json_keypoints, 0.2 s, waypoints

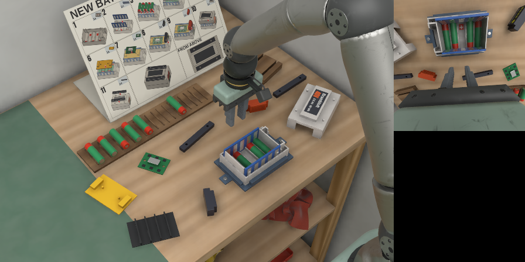R 536 -54 89, 0 0 -100, -1 100 0, 26. Base. Camera -104 582 1065, 51 -41 -75, -63 -78 0
{"arm": {"points": [536.4, -54.8, 209.4, 536.5, -77.5, 89.3, 536.0, -31.5, 89.4]}, "base": [0.0, 0.0, 0.000]}

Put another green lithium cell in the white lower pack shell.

{"arm": {"points": [584.4, -42.5, 209.4, 585.0, -65.3, 89.4, 584.4, -19.2, 89.4]}}
